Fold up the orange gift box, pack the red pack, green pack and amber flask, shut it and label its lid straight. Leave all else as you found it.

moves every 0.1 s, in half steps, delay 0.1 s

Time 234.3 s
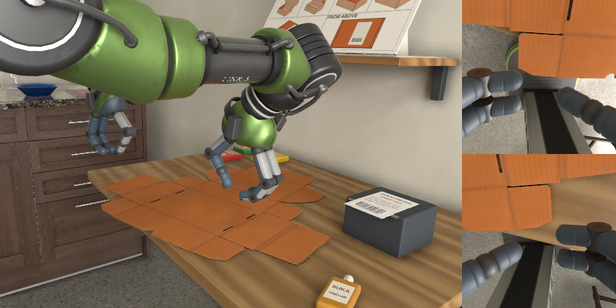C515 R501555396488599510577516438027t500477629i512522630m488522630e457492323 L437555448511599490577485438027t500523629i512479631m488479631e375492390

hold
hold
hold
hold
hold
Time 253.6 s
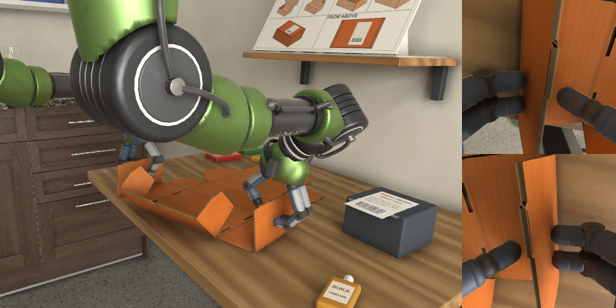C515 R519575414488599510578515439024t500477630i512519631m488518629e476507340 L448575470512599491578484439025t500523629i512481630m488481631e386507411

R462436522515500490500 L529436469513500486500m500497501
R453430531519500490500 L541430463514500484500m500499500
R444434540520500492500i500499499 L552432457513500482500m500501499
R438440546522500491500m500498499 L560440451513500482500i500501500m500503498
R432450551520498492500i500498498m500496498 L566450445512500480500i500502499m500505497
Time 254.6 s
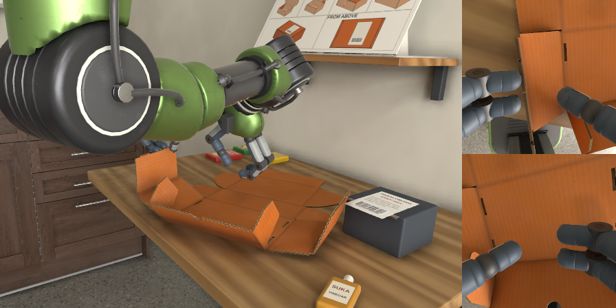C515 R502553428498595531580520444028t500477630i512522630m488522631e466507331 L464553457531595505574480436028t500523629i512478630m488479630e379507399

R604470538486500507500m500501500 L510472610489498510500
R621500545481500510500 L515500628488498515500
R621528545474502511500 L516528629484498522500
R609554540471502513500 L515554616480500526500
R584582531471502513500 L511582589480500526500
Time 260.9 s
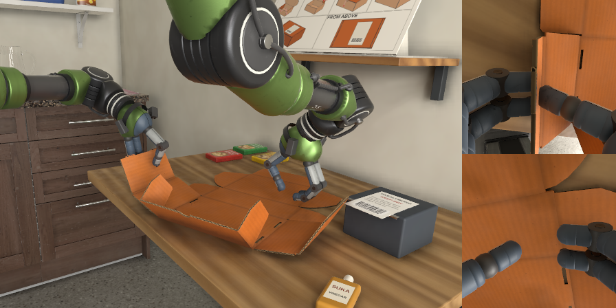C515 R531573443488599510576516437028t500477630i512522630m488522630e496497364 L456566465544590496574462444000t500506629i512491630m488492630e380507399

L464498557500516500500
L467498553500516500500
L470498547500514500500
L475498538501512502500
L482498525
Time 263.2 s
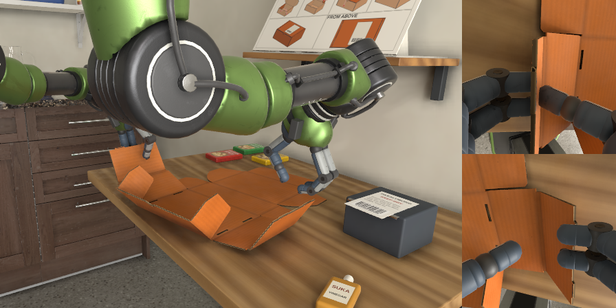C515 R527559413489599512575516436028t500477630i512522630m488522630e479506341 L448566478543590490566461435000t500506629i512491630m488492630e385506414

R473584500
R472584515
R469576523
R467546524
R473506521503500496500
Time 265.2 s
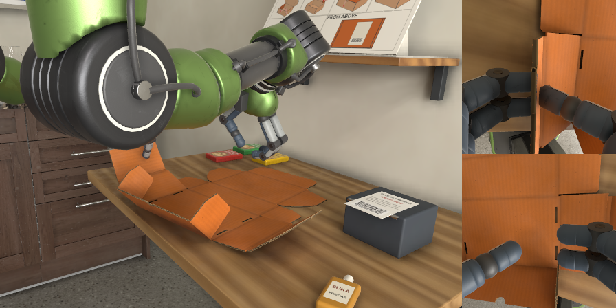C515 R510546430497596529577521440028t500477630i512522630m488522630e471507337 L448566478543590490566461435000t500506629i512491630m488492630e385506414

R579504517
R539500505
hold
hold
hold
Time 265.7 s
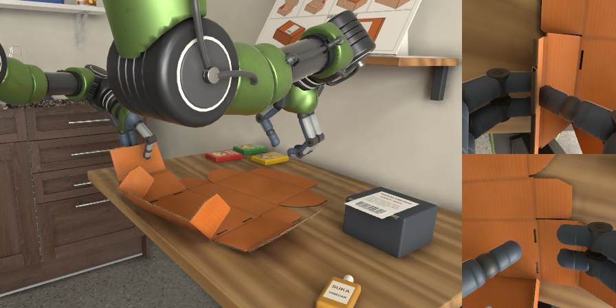C515 R525546433493597522576519438028t500477630i512522630m488522630e483505348 L448566478543590490566462435000t500506629i512491630m488492630e385506414

hold
hold
hold
R499502498
hold
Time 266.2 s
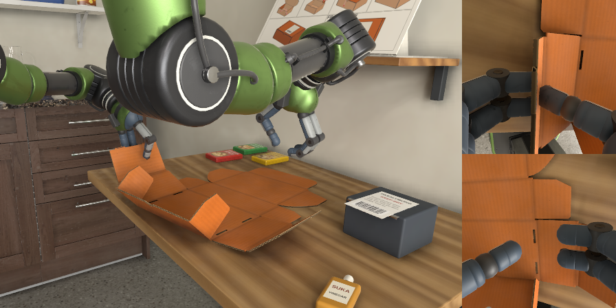C515 R525546433493597522576519438028t500477630i512522630m488522630e483505348 L448566478543590490566461435000t500506629i512491630m488492630e385506414

hold
hold
hold
R512514462496502500500
R524528424492502502500 Lt500490495i500512492m500510493
R535542389490502503500
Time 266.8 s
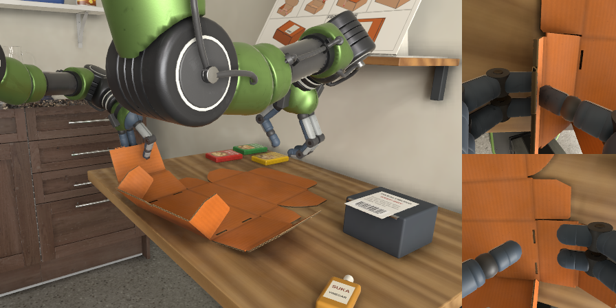C515 R526547433493597522576519438028t500477630i512522630m488522630e483505348 L448566478543590490566461435000t500506629i512491630m488492630e385506414

R537546377490502503500
R533552381490502503500
R526558394490500503500
R515570416489500506500
R503578437491500505500
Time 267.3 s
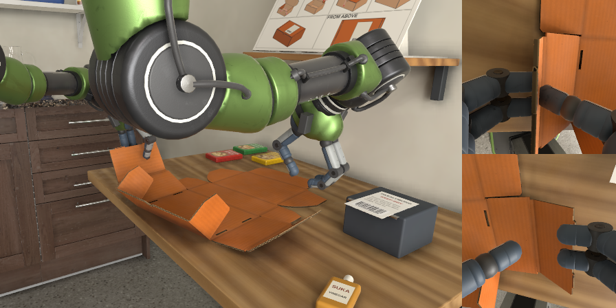C515 R532556411492598516575517436028t500477630i512522630m488522630e480506341 L448566478543590490566461435000t500506629i512491630m488493630e385506414

R492582459491500505500
R482578478493500504500
R474570498
R465562516
R459552530
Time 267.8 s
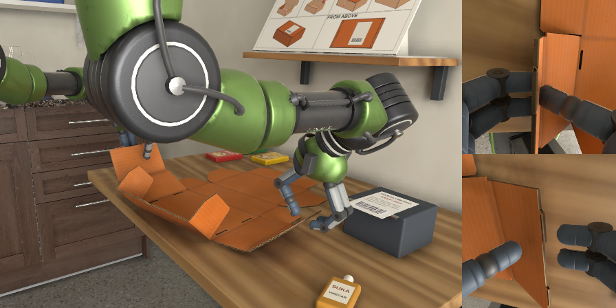C515 R531571403488599510574516435028t500477630i512522630m488522630e479506339 L448566478543590490566462435000t500506629i512491630m488492630e385506414

R452542538
R450526542
R451512539
R465502527
R479498516
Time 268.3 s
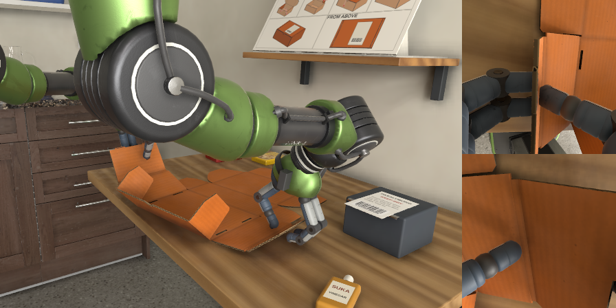C515 R523579410488599510574515435028t500477630i512523630m488522630e477507340 L448566478543590490566462435000t500506629i512491630m488492630e385506414

R489500506i500499500
Rm500499500
hold
Ri500498500
R497498499
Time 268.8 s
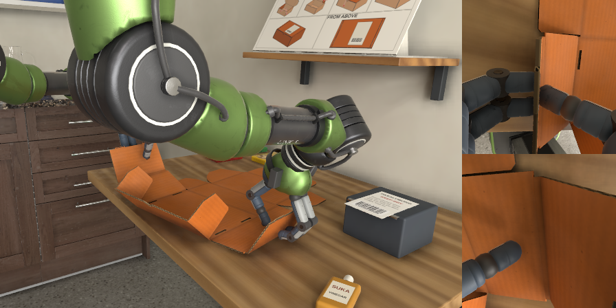C515 R520579412488599510574515435029t500477630i512523630m488523631e476507340 L448566478543590490566462435000t500506629i512491630m488492630e385506414

R493490504502500499500
R487480509504500498500m500499500
R481466512504500495500
R479456516506500495500i500499500
R475448517508500494500
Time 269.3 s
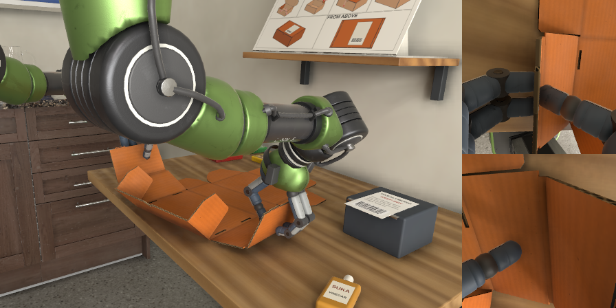C515 R519577413489599511575516435028t500477630i512522631m488522631e475507339 L448566478542590490566462435000t500506629i512491630m488492630e385506414

R471444522511500492500
R468444526513500491500
R466448527516500492500
R474462520512500494500
R483478511
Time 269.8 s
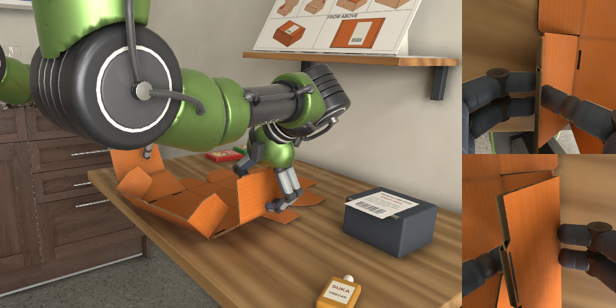C515 R514567418495598518575516436028t500477630i512522631m488523631e470507335 L448566478542590490566462435000t500506629i512491630m488492630e385506414

hold
Rm500498499
hold
Ri500499499
R496498502
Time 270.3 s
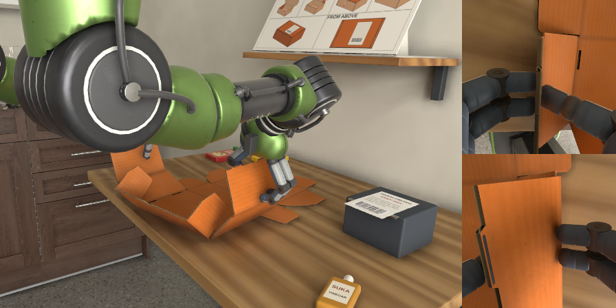C515 R512564419496598521576517437028t500477630i512522631m488523631e468507333 L448566478542590490566462435000t500506629i512491630m488492630e385506414

R487490509504500498500m500498499
R474480520508498498500
R464472530512498496500m500497499
R457472534513498495500i500501500
R454474537513500495500
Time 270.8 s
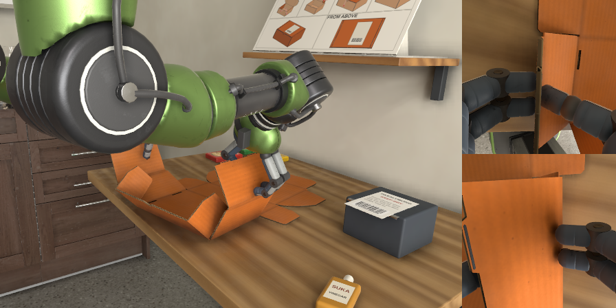C515 R508561423497597525576518438028t500477630i512521630m488522631e467507332 L448566478542590490566462435000t500507629i512491630m488492630e385506414

R453472536513500495500
R474438527
R498408514507500501500
R542410512500500504500
R580436515492500506500m500499500
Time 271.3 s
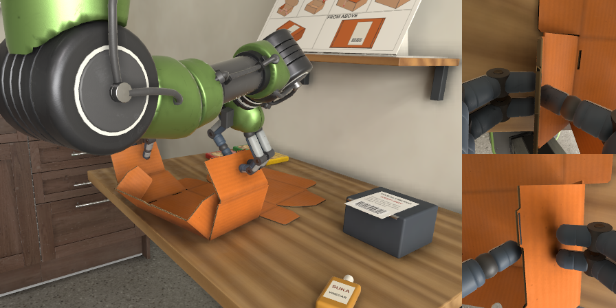C515 R503551429499595532577521439027t500477630i512522630m488521630e466507330 L448566478542590490566462435000t500506629i512491630m488492630e385506414

R614472524484500508500
R628496528481500510500
R601504521484500508500m500501500
Rm500502501
hold
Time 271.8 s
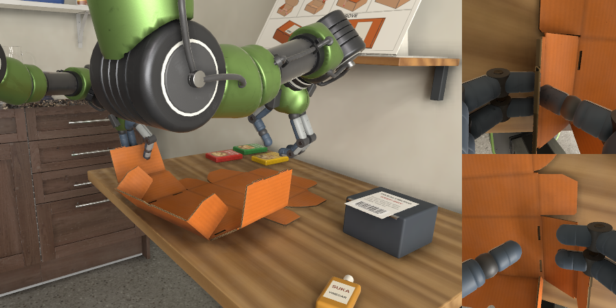C515 R523546433493597523576520438027t500477630i512522630m488520630e480506346 L448566478542590490566462435000t500506629i512491630m488492630e385506414

hold
hold
hold
Lt500493496i500509494m500508495
Lt500498499i500503498m500503498
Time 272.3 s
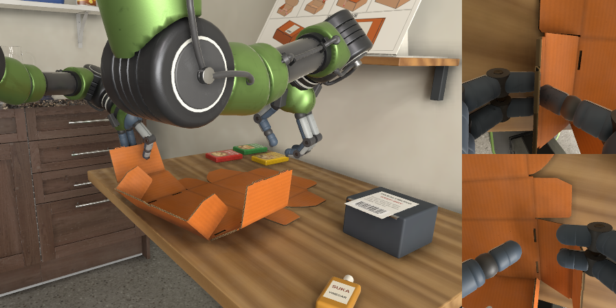C515 R524546433493597522576519438028t500477630i512522630m488522631e482505348 L448566478543590490566461435000t500506629i512491630m488492630e385506414

Lt500501500i500499500m500499500
R499498498 Lt500502500i500498500m500498500
Lt500503500i500497500m500497500
Lt500504500i500496500m500496500
Lt500513500i500489500m500488500
Lt500513500
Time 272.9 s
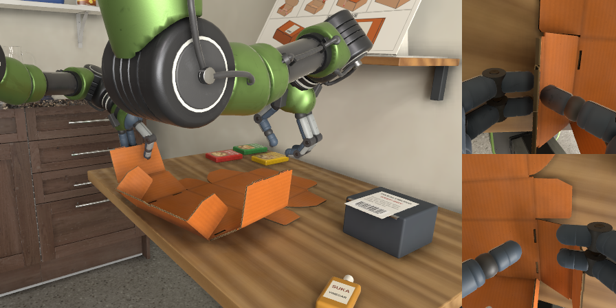C515 R524546433493597522576519438028t500477630i512522630m488522631e482505348 L448566478543590490566461435005t500510630i512488631m488489630e385506414

hold
hold
hold
hold
R502502499498500501500 L504500503
R510516502493502504500 L524500524
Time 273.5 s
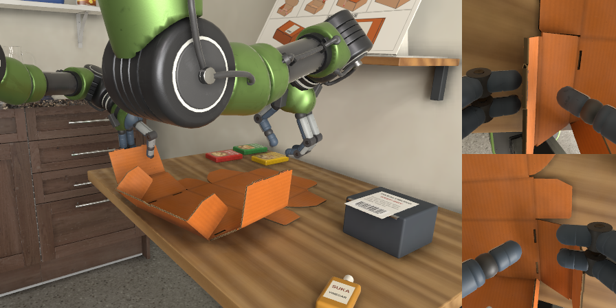C515 R524546433493597522576519438028t500477630i512522630m488522631e482505348 L448566478543590490566461435028t500523630i512478631m488478630e385506414

R521534505488502506500 L547500547
R529548508482502509500 L567500569
R531554508481500510500 L576502576501500502500
R530558505482500509500 L573504566501500506500
R523562501486500507500 L563510548500500513500
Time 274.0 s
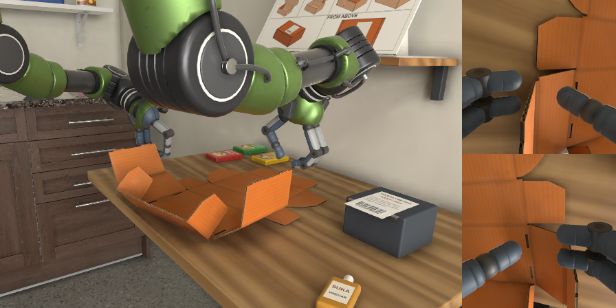C515 R529554434489599513574517435028t500477630i512522630m488522631e487503353 L458566488542590490566462435028t500523630i512478631m488478630e390504425

R513570495 L550516519501500524500
R504576491498500501500 L539524493501500536500
R499580489503500496500 L532530470501502545500
R498580488506502495500 L526532464501502545500
R497560490 L518524470501500533500
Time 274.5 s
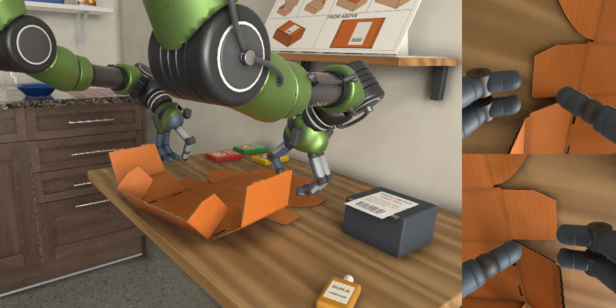C515 R531568434487599508574516435028t500477630i512522630m488522631e491501357 L467571490523597489572475435028t500523630i512478631m488478630e399499434

L509512482501500520500
hold
hold
L499498498
hold
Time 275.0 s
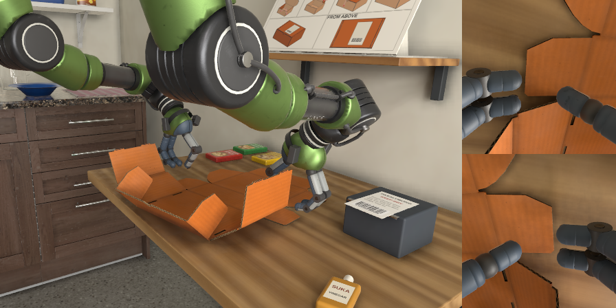C515 R531574433488599510574516434028t500477630i512522630m488522631e491501356 L468573487512599490574484435028t500523630i512478631m488478630e403499434

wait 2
R498498496 L499500498
R498496496
hold
L499500498
hold
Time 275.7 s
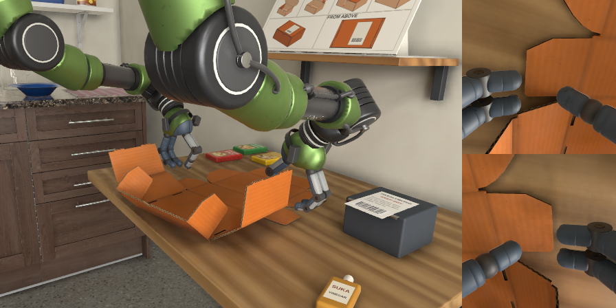C515 R531574433488599510574516434028t500477630i512522630m488522631e491501355 L468574487512599490574484435028t500523630i512478631m488478630e403499435

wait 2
R497512499 L499512498
R497526499 L501526497
R496540502 L501538497
R496542502 L501542497
R496538505 L502538495
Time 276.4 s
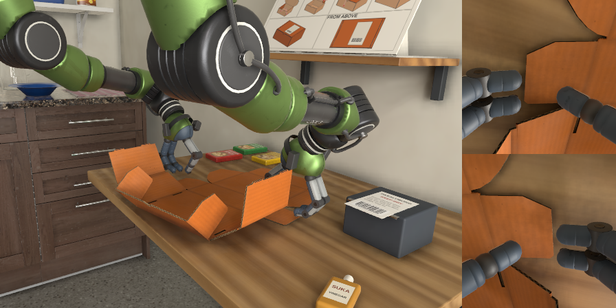C515 R530578433488599510574516434028t500477630i512522630m488522631e491501356 L469578487512599490574484435028t500523630i512478631m488478630e404498436

R493530504 L505530493
R489518506 L510518488
R486506507 L511506487
R489488508 L510488488
R488476506 L506474490
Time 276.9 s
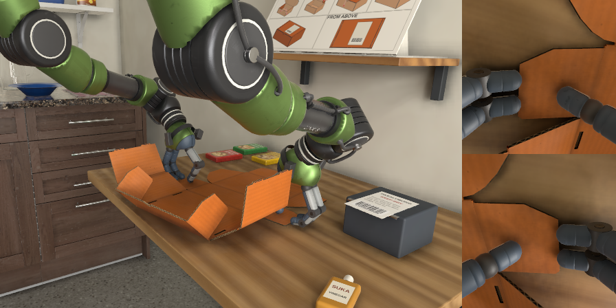C515 R529582434488599510574516434028t500477630i512523630m488523631e492500358 L470582486512599490574484434029t500523630i512477631m488477630e405497437

R487460509 L510460488
R483448511i500497500m500497499 L512448485i500503499m500503500
R475442517 L522442477
R466440525i500494499m500494498 L531440468i500506498m500506499
R456446537i500493498m500493497 L541446458m500507498
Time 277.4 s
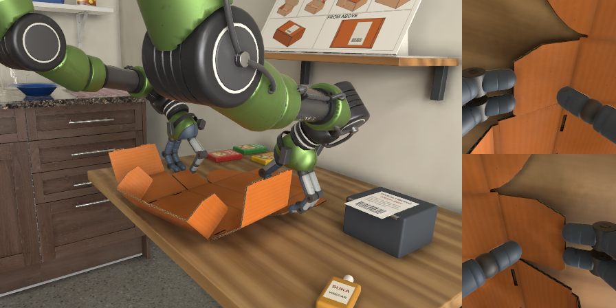C515 R527574436489599510574515434033t500477630i512527632m488527632e490501357 L472574484512599490574485435033t500523630i512473632m488473632e404498434

R446458544i500492498m500491497 L551458451i500508497m500508498
R439478548502498504500i500492498m500491497 L556478448496500497500i500508498m500508499
R437500549503498505500i500493500 L559500449495500496500i500506499m500506500
R440524545507500510500m500496501 L558524456491500491500
R445544538509500513500i500501503m500500503 L556544464489500488500i500499502m500499503
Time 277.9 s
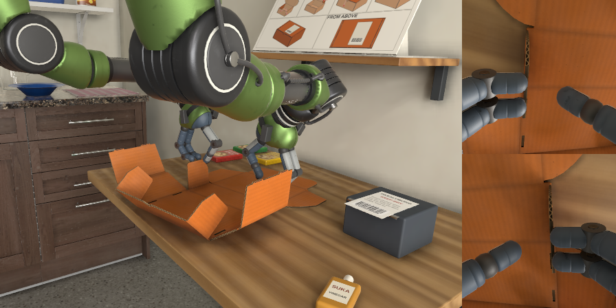C515 R518567444488599511574516435022t500477630i512516627m488516626e487501358 L482567476512599490574484435022t500523630i512484627m488484627e406499430

R453558527513500516500i500505505m500504505 L550556474485500485500i500496503m500495506
R459556521516500517500i500506504m500506503 L545554483487500484500i500496502m500496504
R469550514i500505502m500505501 L534550487489500488500i500496501m500496502
R477546508508500507500i500504502 L522546491m500496501
R486534503i500504501 L512534494
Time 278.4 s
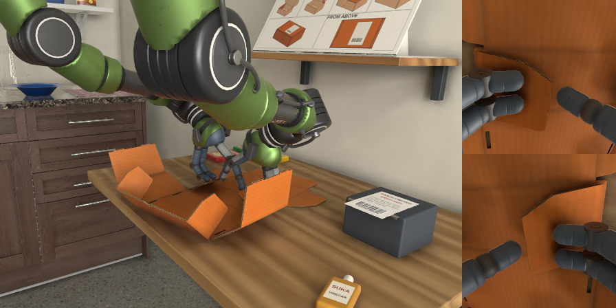C515 R509577450479596518572528436026t500477630i512520631m488521631e487501360 L491577472520596481572472436027t500523630i512479630m488480631e412496434

R492518502499500503500 L504518495m500497500
R502486499489500508500 L495484498493500508500
R508462498477500512500 L486460498486500521500
R517448493464498514500 L476446501484502533500i500500501
R524448485458498511500 L466446504486502541500
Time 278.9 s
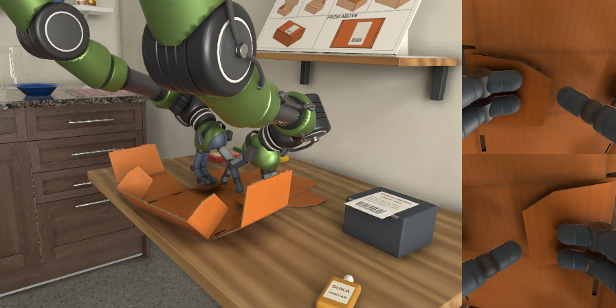C515 R509577450475596513571527435028t500477630i512523631m488522630e489499364 L491577471516596477573473438029t500523630i512478630m488477631e415493437

R528464472455494505500 L455464508489506544500m500501500
R531480459454492499500 L445480511495508546500m500501499
R532492449454490495500 L439494514497510547500
R531498448456490494500i500499499 L439500516501510545500
R524500460468492494500 L455500512501508533500
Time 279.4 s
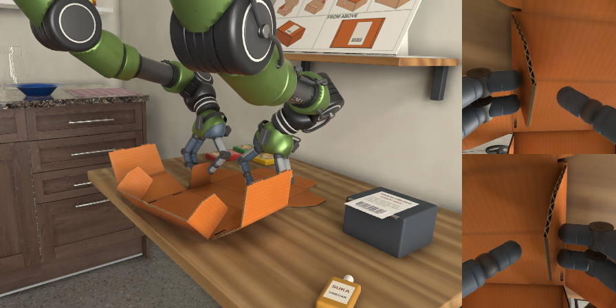C515 R514572443473595483573509432029t500477630i512524632m488522630e495494372 L482572473487595471576491436028t500523630i512478631m488478631e419489441

R515498476480496497500
hold
Ri500499500
hold
hold
